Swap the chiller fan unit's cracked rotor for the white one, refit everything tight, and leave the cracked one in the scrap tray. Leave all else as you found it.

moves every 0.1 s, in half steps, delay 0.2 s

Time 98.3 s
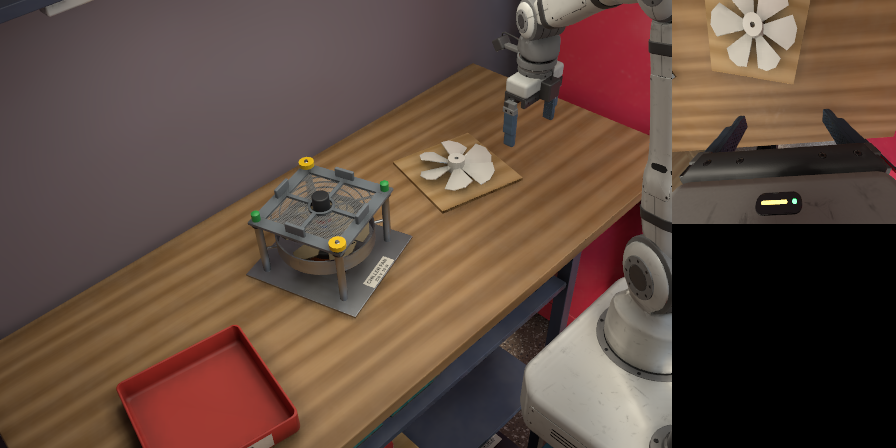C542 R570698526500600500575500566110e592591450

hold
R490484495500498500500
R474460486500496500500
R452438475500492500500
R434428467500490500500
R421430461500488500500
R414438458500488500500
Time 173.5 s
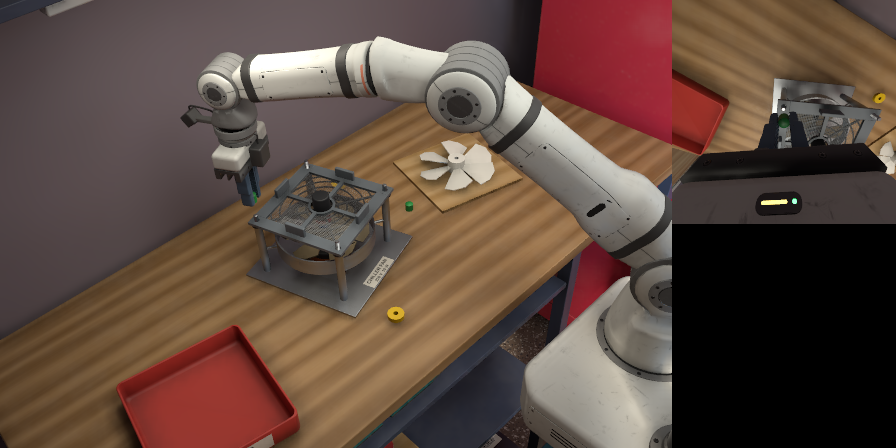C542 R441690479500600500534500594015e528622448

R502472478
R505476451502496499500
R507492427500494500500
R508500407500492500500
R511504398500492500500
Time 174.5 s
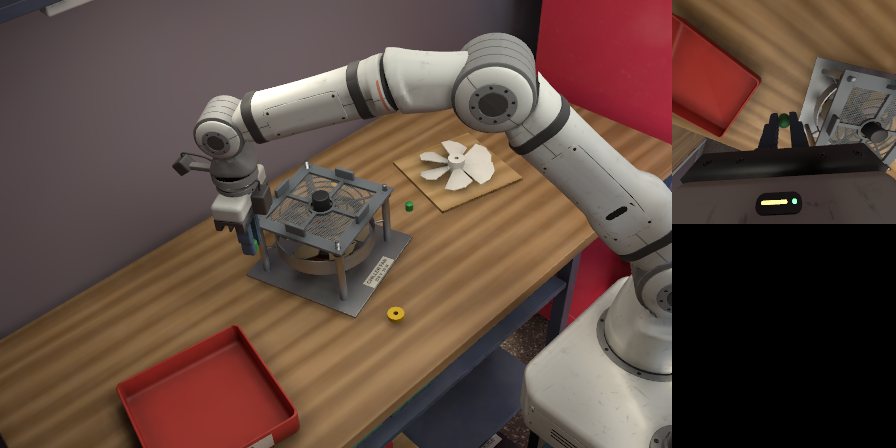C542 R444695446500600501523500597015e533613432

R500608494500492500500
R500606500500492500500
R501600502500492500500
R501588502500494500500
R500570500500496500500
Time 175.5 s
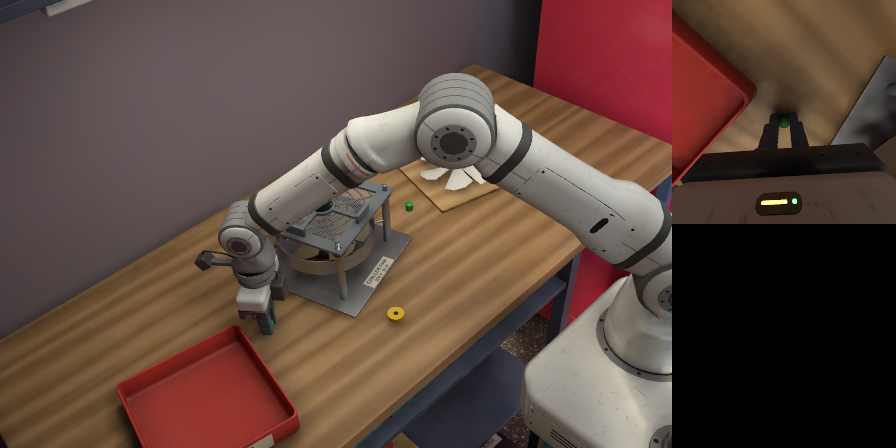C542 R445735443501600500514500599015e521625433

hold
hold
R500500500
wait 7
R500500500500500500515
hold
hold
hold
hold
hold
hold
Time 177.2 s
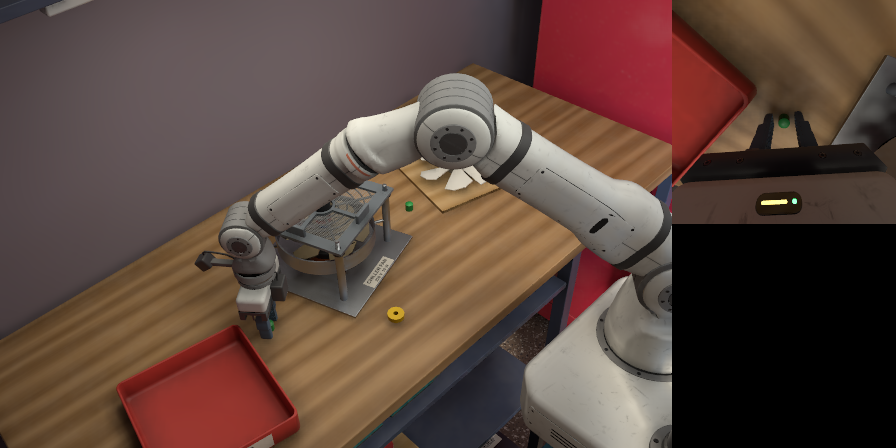C542 R445735443501600500514500599030e521625433

hold
R500474500500498500516
R500446500500496500500
R500416500501492502500
R502404499500488500500
R503396501500486500500
R503396503500486500500
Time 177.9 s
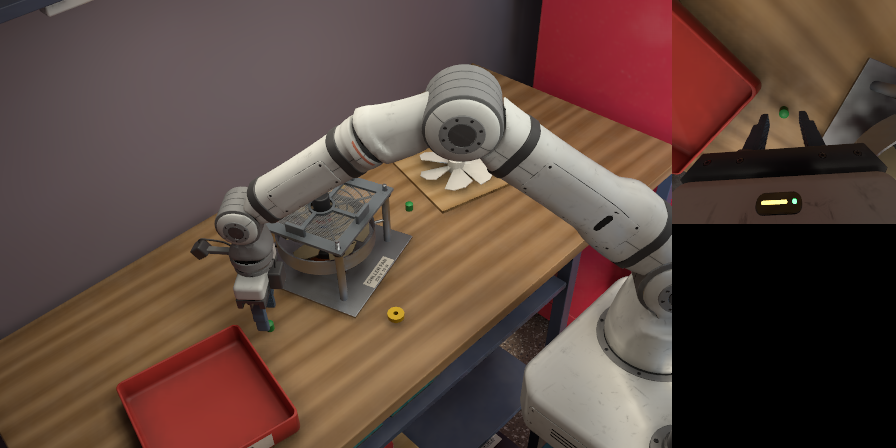C542 R445720443500600500509500600046e527619432

R510398515500486500500
R518404530500484500500
R530422553500484500500
R540442568499486498500
R550468582499486498500
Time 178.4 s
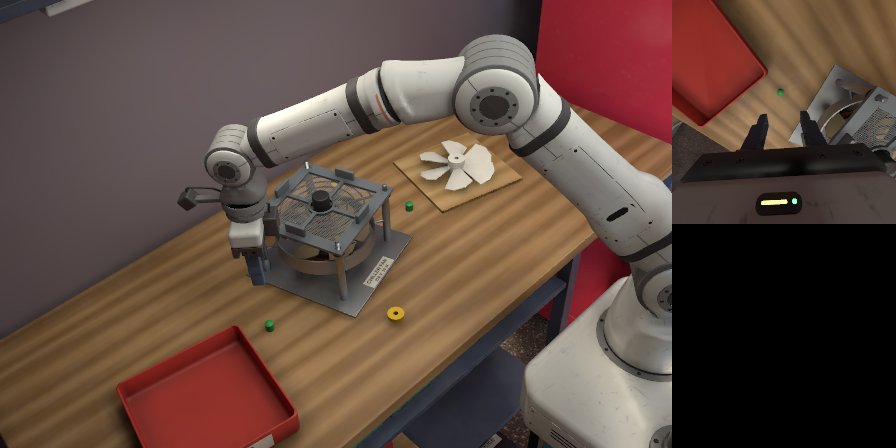C542 R447696448500600500496500600046e536610434

R552486587500486500500
R555496590500486500500
R554498589500486500500
R550500582502488499500
R544500571502488499500
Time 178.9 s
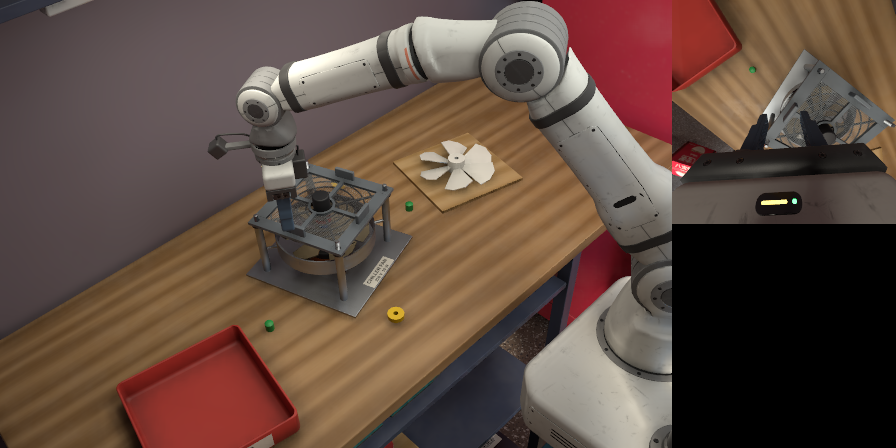C542 R461690472500600499482501598046e545605442

R534500558502490499500
R527500543500494500500
R516498526
R506498511500498500500
R501500504
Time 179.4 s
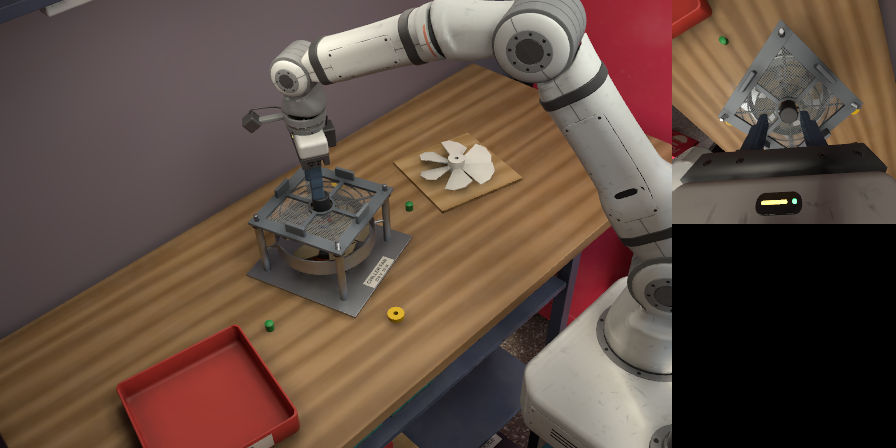C542 R469690485500600500475500597046e549604447

hold
hold
hold
hold
R500520500
R500542500
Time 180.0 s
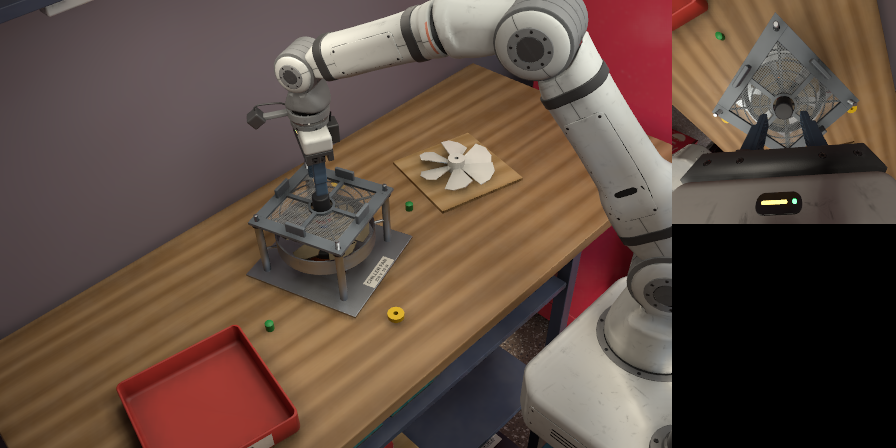C542 R470690486500600500475500597046e549604447

R500550500
R500542500
R502528499
R502516499
hold
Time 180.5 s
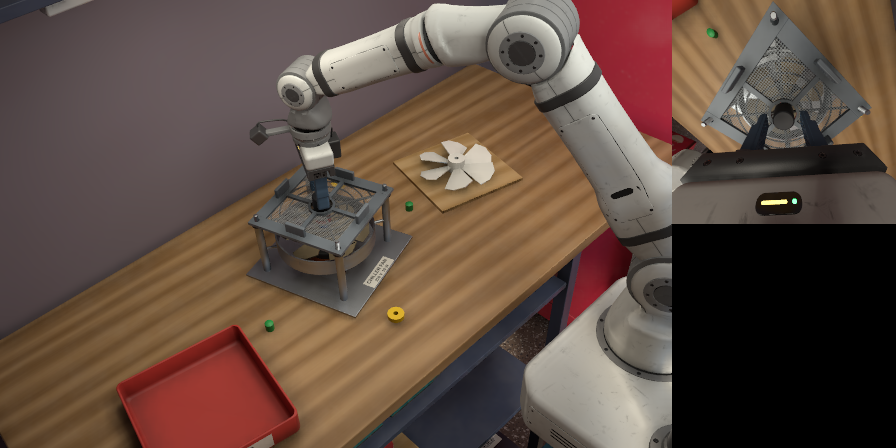C542 R470700486500600500475500597046e547606448

R500502500
R500500500500500500474
hold
hold
hold
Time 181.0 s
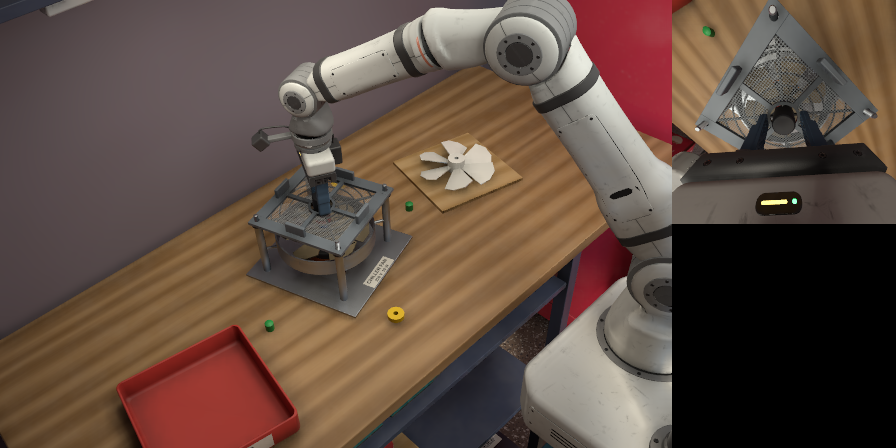C542 R470701486500600500475500597041e547606449

hold
hold
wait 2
R500488500
R500474500
R500456500
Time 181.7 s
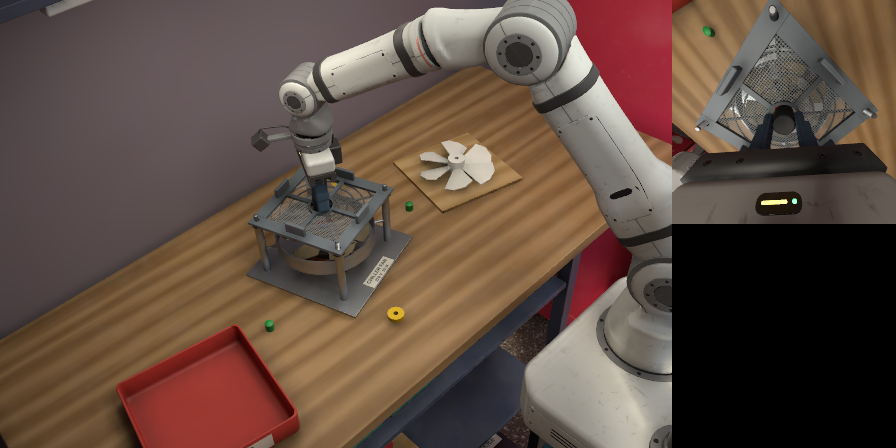C542 R470700486500600500475500597031e547606448

R502448499
R500452500
R500464500
R500478500
hold
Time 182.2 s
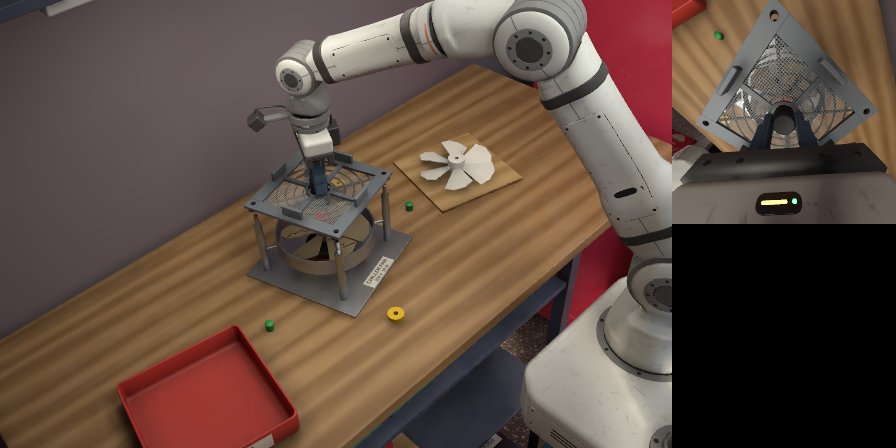C542 R470690486500600500475500597031e549604447

hold
hold
R528498513
R559498527
R586496541
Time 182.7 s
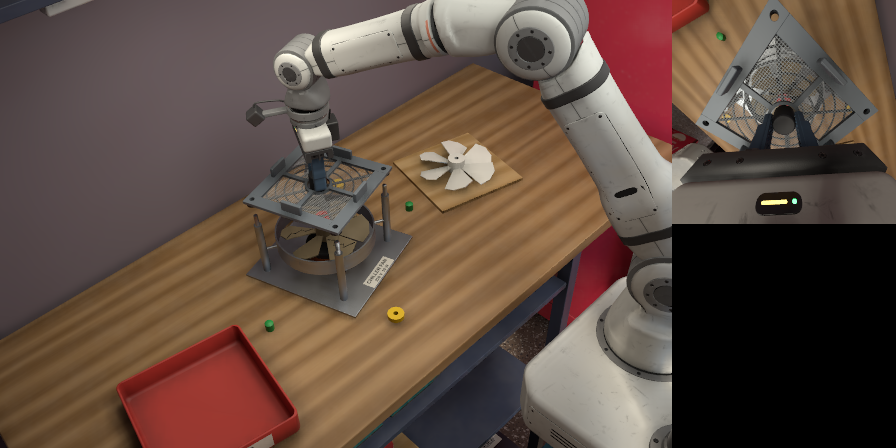C542 R473689488500600500475500597031e551603447

R597496547
R602498550
R606498550
R606498550
R604498551
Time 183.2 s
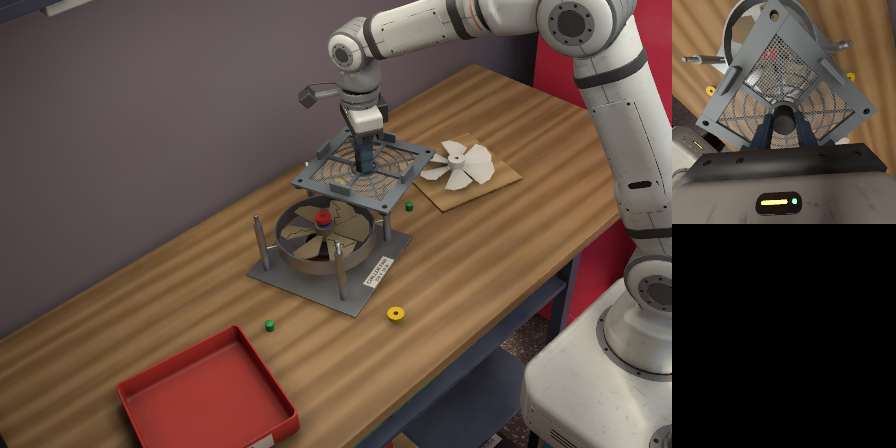C542 R499689500500600500475500597031e566596448

R604498551
R604498551
R604498551
R604498549
R604498551
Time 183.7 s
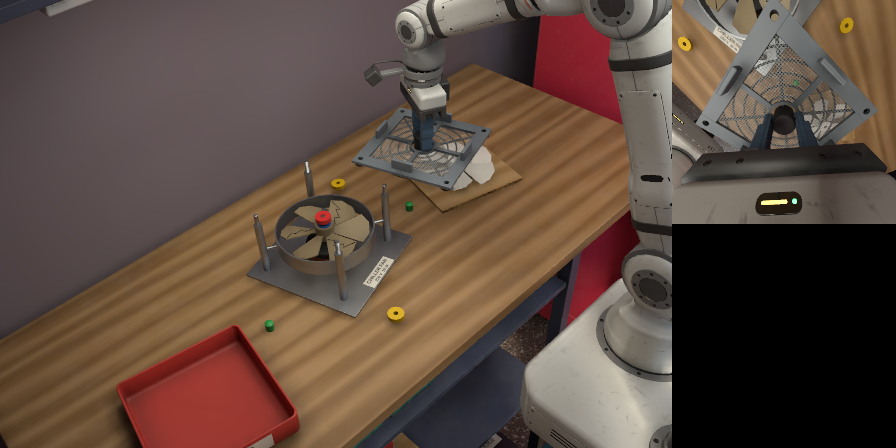C542 R526689514500600499475500597031e578593448

R604498551502500499500
R604498551
R604498551
R604496551
R604498551
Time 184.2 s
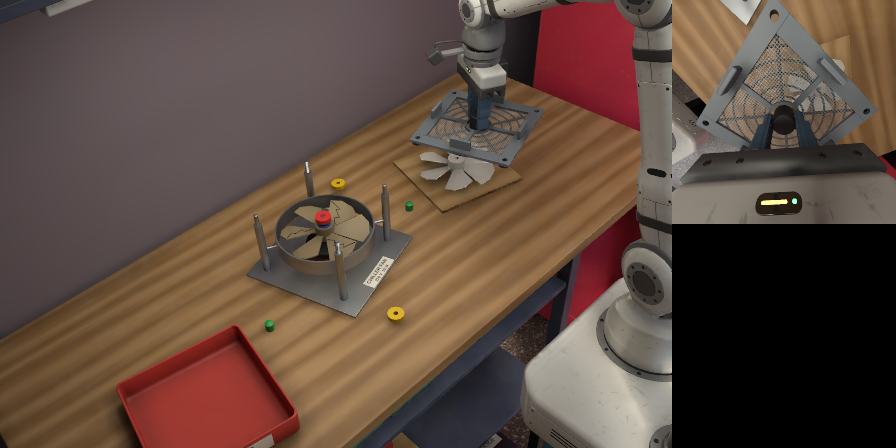C542 R553689527499600500475500597031e587592450

R604498551
R604498551
R605498553
R605500553
R604508551
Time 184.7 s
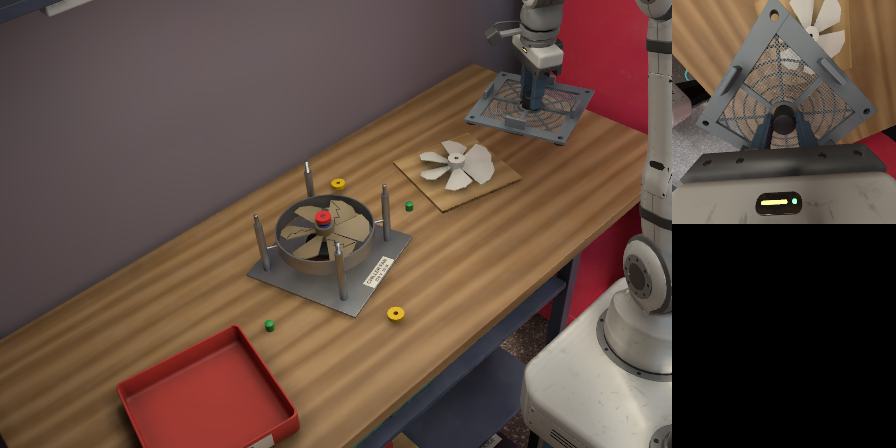C542 R577689539499600500475500597031e594593456

R599518548
R586530542
R573542535
R552548525
R537548518
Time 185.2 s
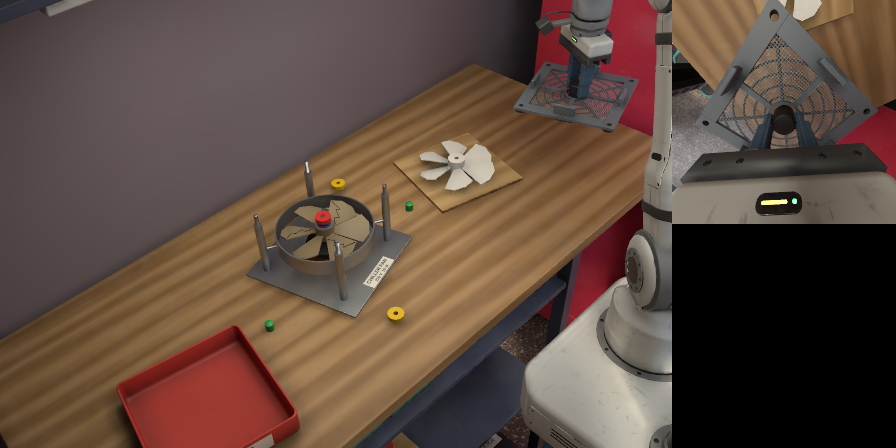C542 R603696551500600500475500597031e601597467

R524546512
R518546508
R513548506
R508548504
R503548503
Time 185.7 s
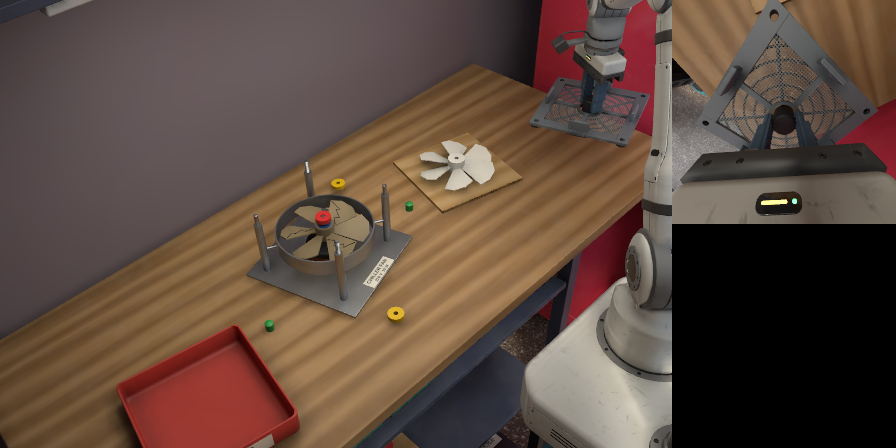C542 R608708554500600500475500597031e604602474

R503548501
R502548499
R500546500
R500546500
R500546500
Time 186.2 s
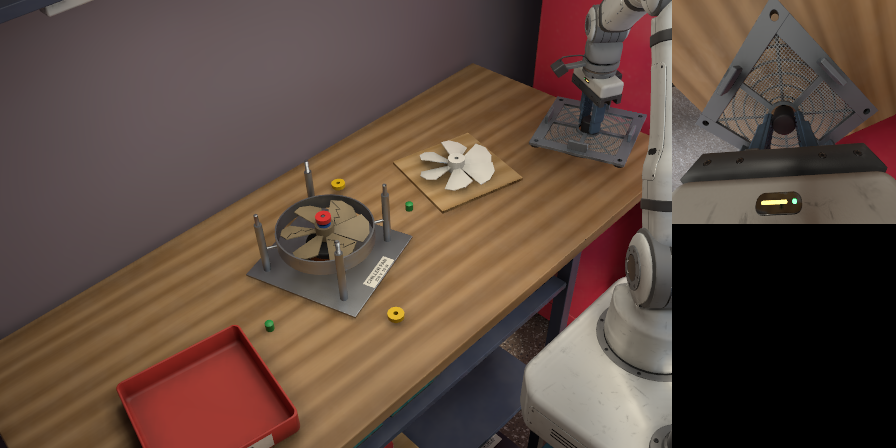C542 R609721554500600500475500597031e604606481

R500540500
R500532500
R500522500
R500514500
hold
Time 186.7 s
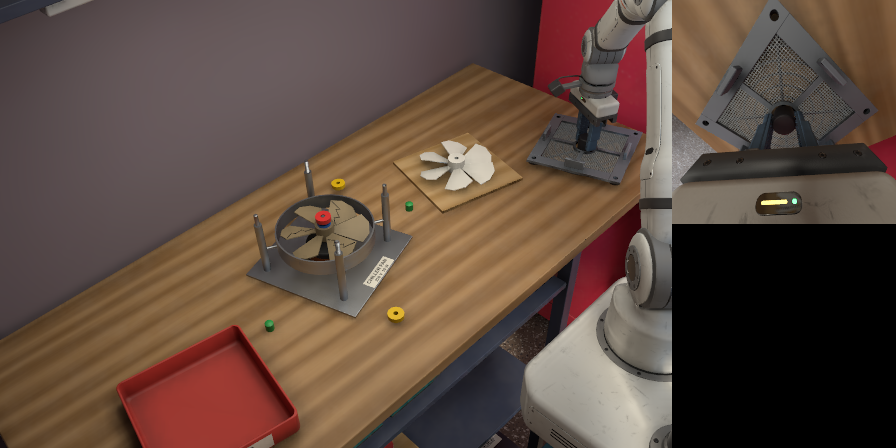C542 R609731555500600500475500597031e605610486

R499500498
hold
hold
hold
R500500500502500499515
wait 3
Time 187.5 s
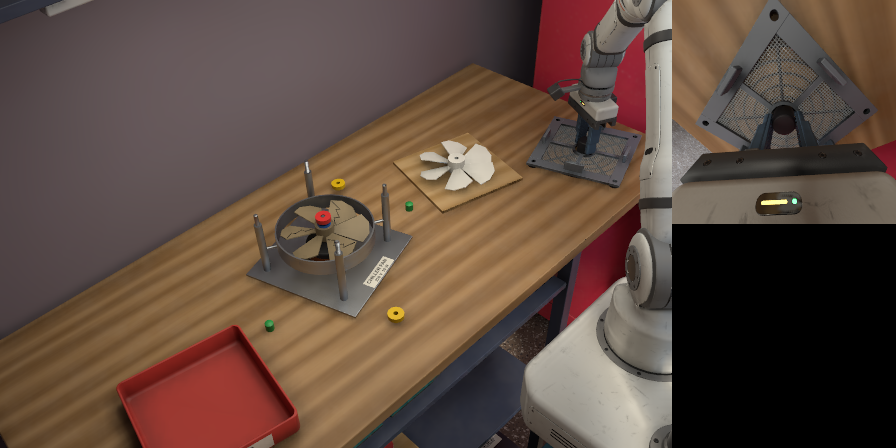C542 R609732555500600500474500597031e605610486

hold
hold
hold
hold
R500470500500510500496
R500438500500522500500
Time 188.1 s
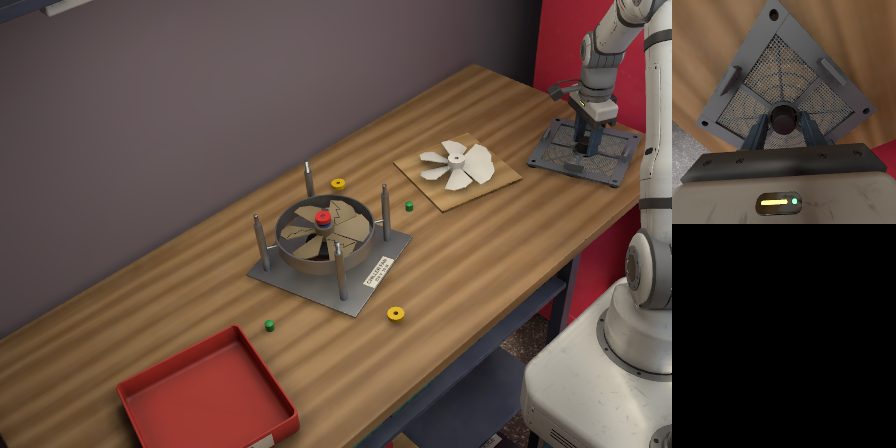C542 R609731554500600500475500597046e605610486

R497408499500538500500
R494396496498554501500
R481390490498562501500
R465396481500564500500
R443410472500564500500
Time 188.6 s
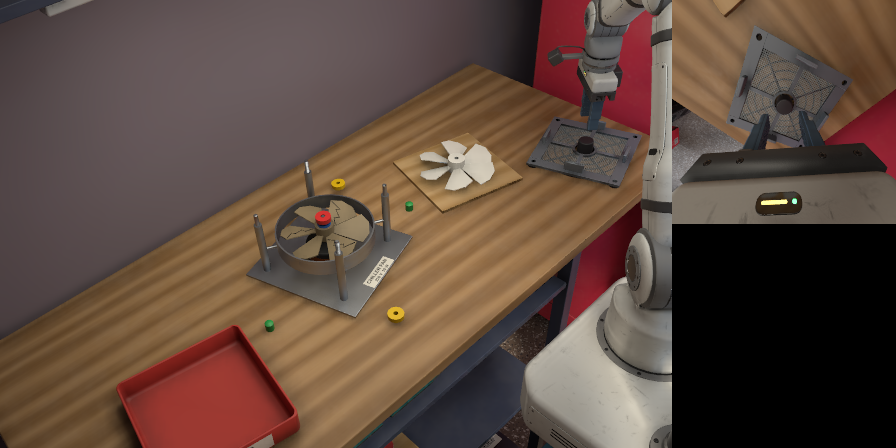C542 R606707553500600500517500598042e603602475

R425430464500564500500
R409454457498564501500
R402474454498564501500
R399488452501564502500
R398496450501564502500
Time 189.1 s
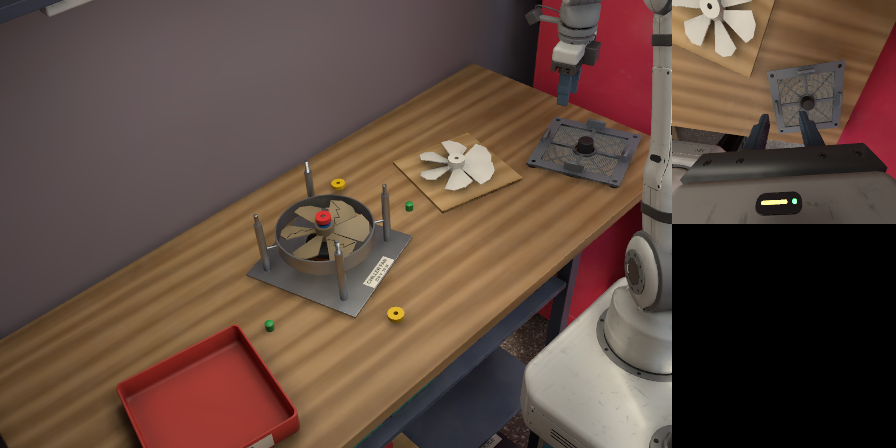C542 R587693544501600500564500577042e596595461

R398500449499564503500
R396500451498564501500
R396502451498564501500
R396500451501564502500
R398500450501564502500
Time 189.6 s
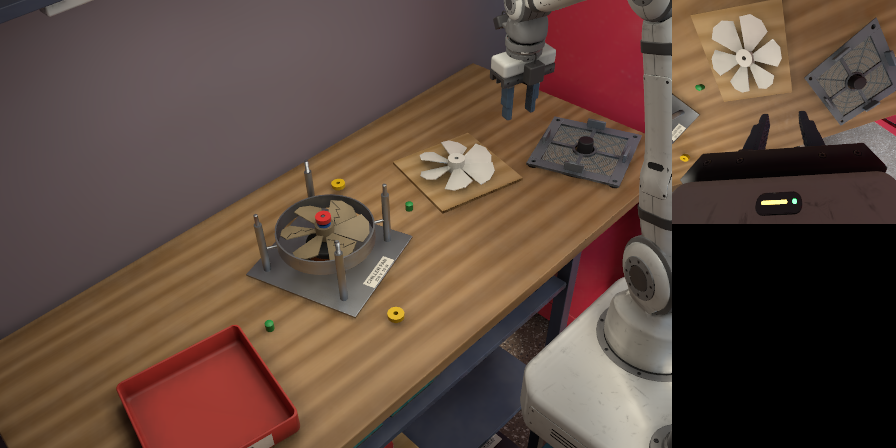C542 R560693531501600500596499529042e589592453

R398500450498564501500
R396500451498564501500
R396500451499564503500
R398500449501564502500
R398500450501564502500
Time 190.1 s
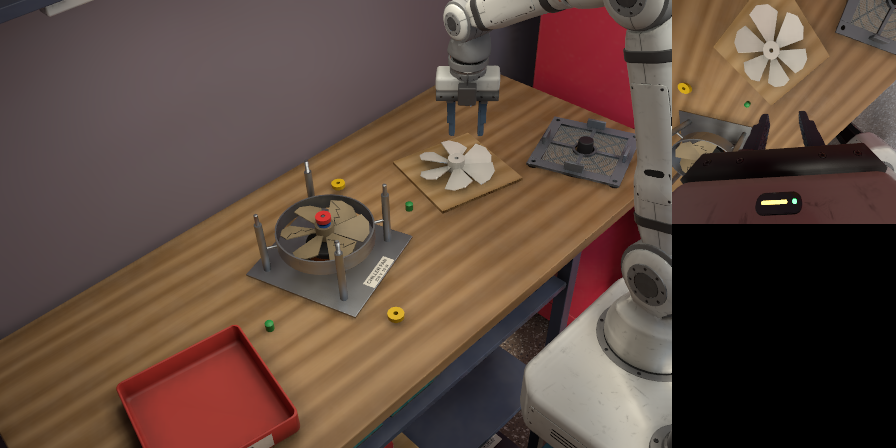C542 R531693516501600500594500467042e581592449

R396500451499564503500
R396502451498564501500
R396500451498564501500
R396500451501564502500
R398500450501564502500
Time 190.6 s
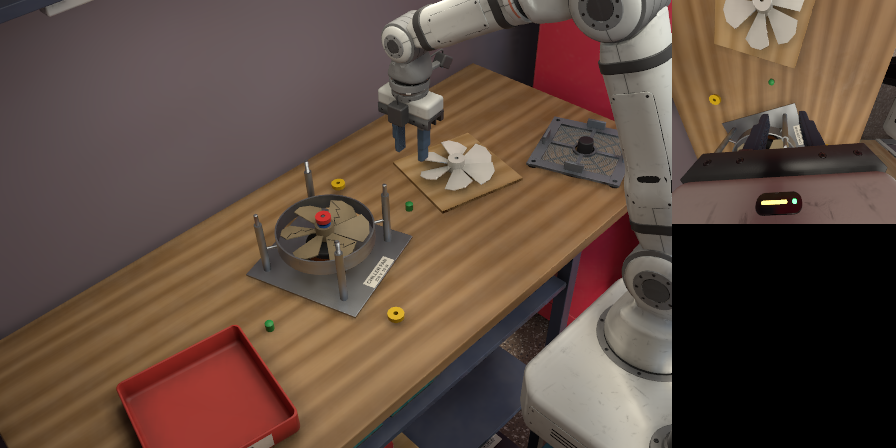C542 R504693503501600500561500421042e570595449

R398500450500564500500
R398500450498564501500
R399502452499564503500
R411518456501560502500
R427534463501554502500
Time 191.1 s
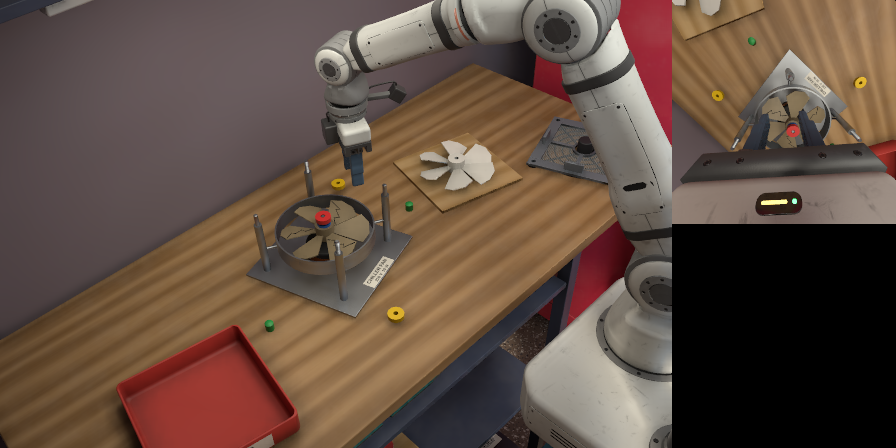C542 R481693491501600500514500401042e555601448

R454544479500544500500
R479544491500532500500
R497532497501520502500
R500516500499510503500
R501504502
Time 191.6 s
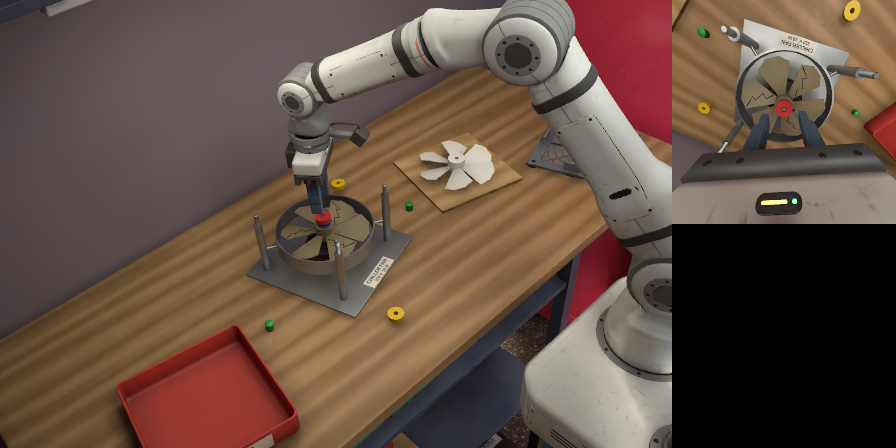C542 R470703486501600500479501402042e546607448

R501502502500500500500
hold
hold
hold
hold
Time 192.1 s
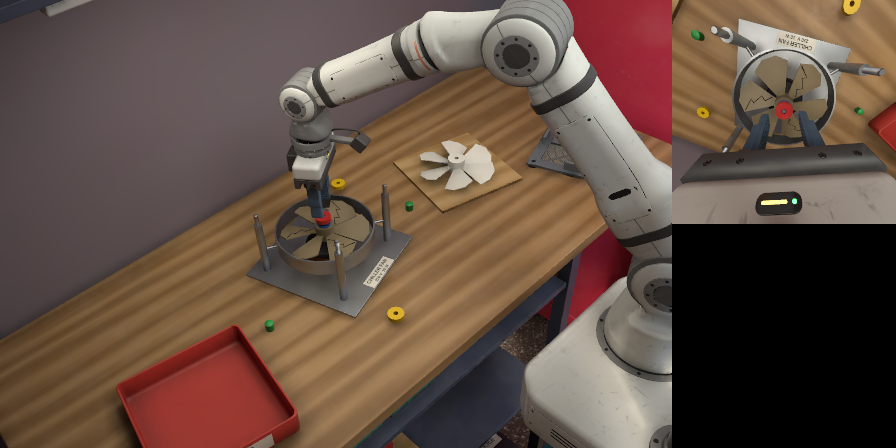C542 R470703486500600500478500403042e546607449

R501514497
R501530497
R502536499
R502530499
R502518499
R501510497
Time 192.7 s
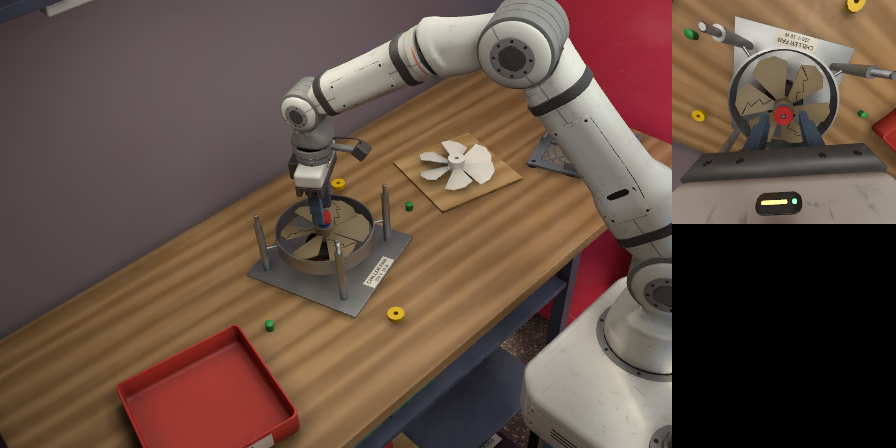C542 R470710486500600500478500403042e544608450

hold
R500502500
R500500500500500500475
hold
hold
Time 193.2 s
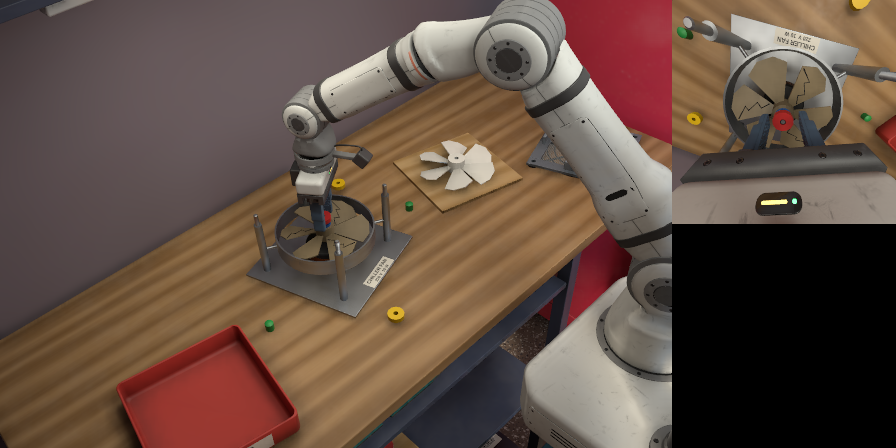C542 R470711486500600500478500403042e544609450

hold
hold
hold
hold
hold
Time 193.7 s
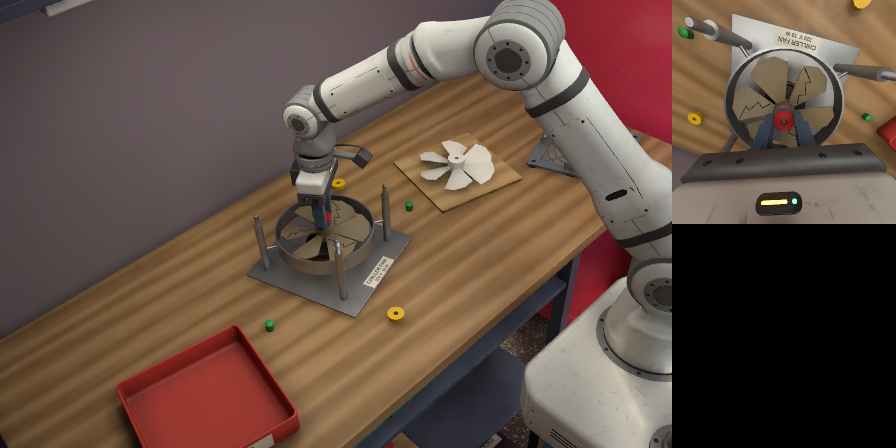C542 R470711486500600500478500402027e544609450

R499500498500454500500
R499500498500408500500
R499500498500386500500
R499500498500384500500
R499500498500382500500
R500500496500382500500
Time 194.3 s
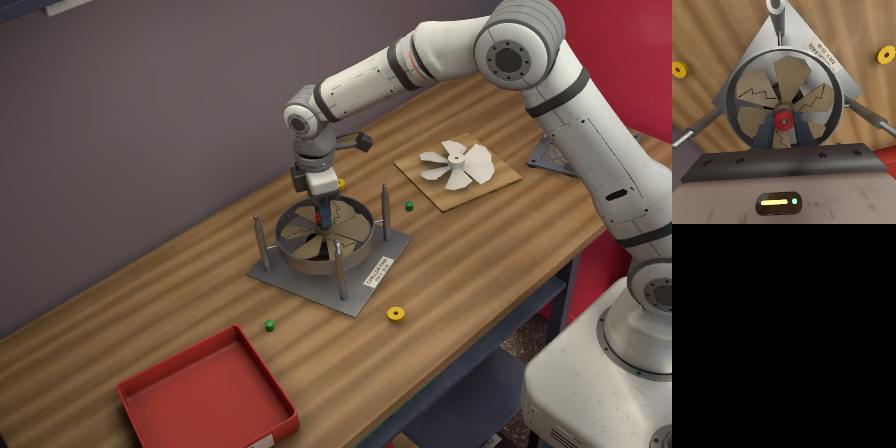C542 R470711486500600500547500412027e544609450

R500500496500384500500
R500500496500384500500
R500500496500382500500
R500500496500382500500
R500500496500384500500
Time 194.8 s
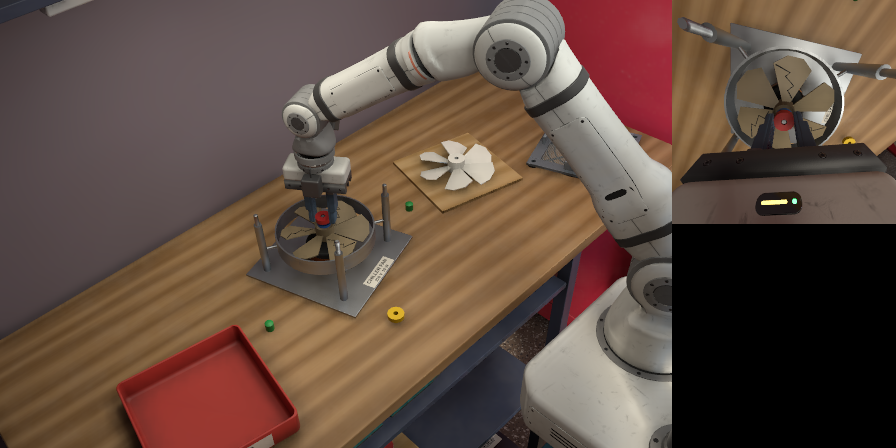C542 R470711486500600500600500507027e544609450

R502500495500384500500
R502500495500384500500
R503500497500382500500
R503500497500382500500
R503500497500384500500
